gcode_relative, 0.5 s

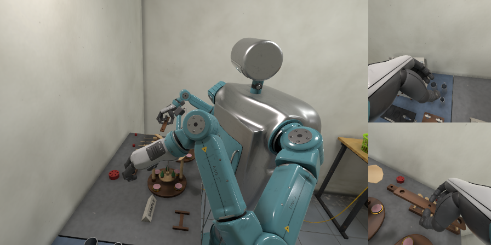R 252 -474 241, 13 31 -94, 91 -42 -2, 11, tips 18 28 106, 18 63 108, 6 45 65. L 460 131 428, 11 -46 -88, -97 -24 0, 31, tips 15 -23 125, 22 -69 125, 4 -70 125. Base. Camera 500 549 784, -31 -84 -44, -95 31 7

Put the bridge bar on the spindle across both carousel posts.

T1 G91 G1 X-104.4 Y-9.3 Z4.7 A1.1 B-1.8 C-0.5 S7.2
T2 G91 G1 X0.0 Y0.0 Z0.0 A0.0 B0.0 C0.0 S31.9
